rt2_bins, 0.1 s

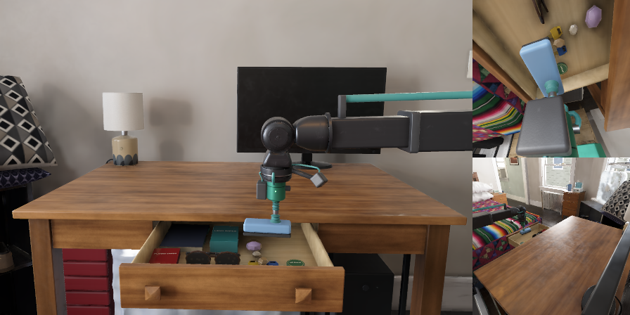R -18 745 121, 4 0 -100, 100 0 4, 0. Camera -784 695 395, 97 17 -17, 18 -98 1

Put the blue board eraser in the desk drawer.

0 123 129 121 129 135 133 255
